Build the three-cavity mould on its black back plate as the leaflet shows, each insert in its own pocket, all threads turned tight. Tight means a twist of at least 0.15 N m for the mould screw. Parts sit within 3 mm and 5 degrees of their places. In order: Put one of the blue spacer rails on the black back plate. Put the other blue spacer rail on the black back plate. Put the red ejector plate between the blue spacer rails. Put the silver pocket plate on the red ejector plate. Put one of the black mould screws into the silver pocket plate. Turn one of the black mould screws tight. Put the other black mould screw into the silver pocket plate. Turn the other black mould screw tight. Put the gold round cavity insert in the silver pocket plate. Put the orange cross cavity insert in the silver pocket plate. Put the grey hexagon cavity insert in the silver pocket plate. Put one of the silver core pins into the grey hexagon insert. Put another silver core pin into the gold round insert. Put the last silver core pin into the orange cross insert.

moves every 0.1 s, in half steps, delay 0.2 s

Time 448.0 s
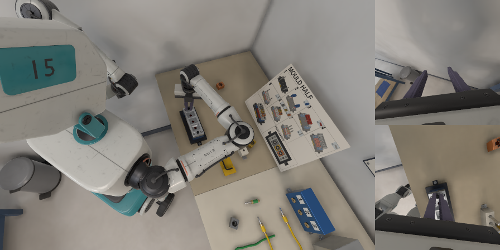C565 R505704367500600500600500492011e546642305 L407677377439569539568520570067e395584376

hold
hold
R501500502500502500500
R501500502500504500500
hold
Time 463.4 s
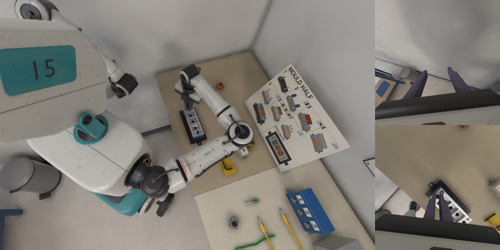C565 R505704367500600500583500444011e546642305 L407677377439569539568520570067e395584376

R501500502502504499500
hold
hold
R501500502500502500500
hold
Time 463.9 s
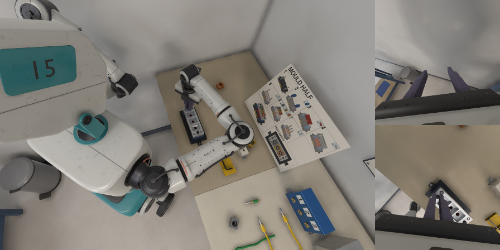C565 R505704367500600500582500442011e546642305 L407677377439569539568520570067e395584376

R501500502500502500500
hold
R501500502500504500500
hold
hold
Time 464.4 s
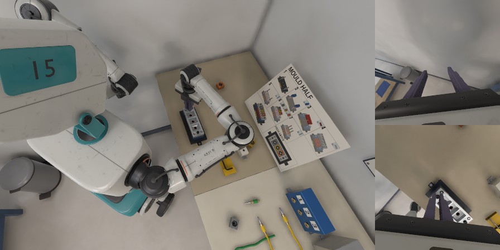C565 R505704368500600500581500441011e546642305 L407677377439569539568520570067e395584376

R501500502502502499500
hold
R501500502500502500500
R501500502500504500500
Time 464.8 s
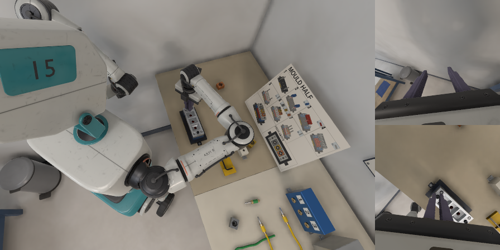C565 R505704367500600500580500440011e546642305 L407677377439569539568520570067e395584376

hold
hold
hold
R501500502500502500500
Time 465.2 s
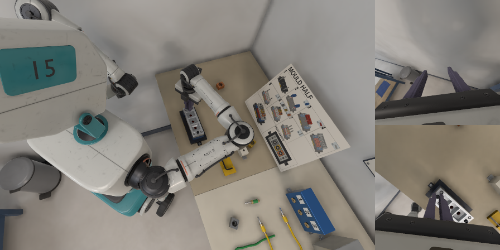C565 R505704367500600500579500439011e546642305 L407677377439569539568520570067e395584376

hold
R501500502502504499500
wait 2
R501500502500502500500
hold
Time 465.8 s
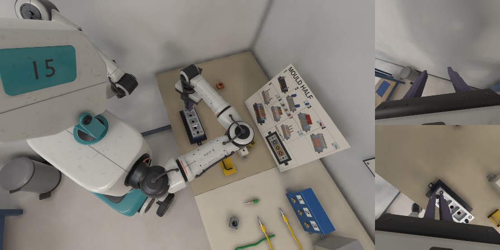C565 R505704368500600500578500437011e546642305 L407677377439569539568520570067e395584376

R501500502500502500500
hold
R501500502500502500500
R501500502500504500500
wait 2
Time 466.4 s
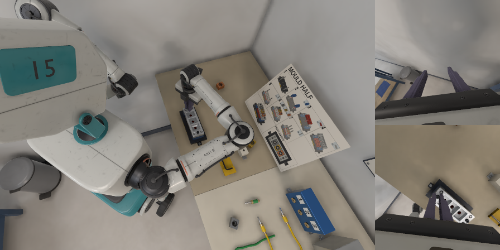C565 R505704368500600500577500436011e546642305 L407677377439569539568520570067e395584376

R501500502502502499500
hold
R501500502500502500500
hold
